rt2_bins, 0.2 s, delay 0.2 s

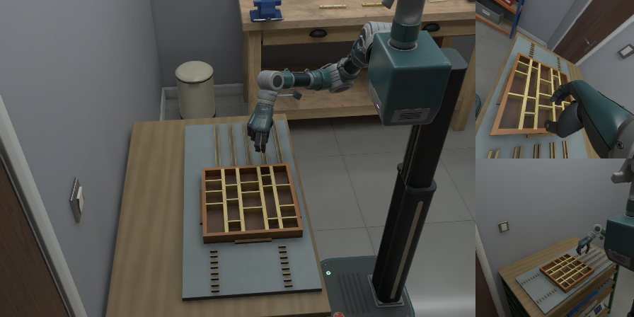R 424 -122 1001, 3 5 -100, 39 92 6, 40, tips 15 20 124, 24 74 125, 7 75 125, -10 39 65, -21 38 58. Base. Camera 574 1251 2147, -3 -75 -66, -100 6 -2

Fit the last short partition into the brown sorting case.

0 135 114 128 126 130 83 150 128 128 128 128 128 128 128 128 128 128 128 129 128 128 128 128 128 128
